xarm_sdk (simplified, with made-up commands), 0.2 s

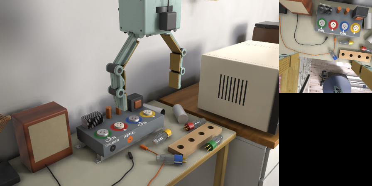R 730 299 215, 0 0 -100, 0 -100 0, 176. Base. Camera 316 728 469, 67 -64 -38, -69 -72 -1
arm.set_servo_cartesian([729.6, 299.3, 214.6, 180.0, 0.0, 0.0])
arm.set_gripper_position(850)
base.move(0.0, 0.0, 0.0)

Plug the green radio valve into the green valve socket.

pass
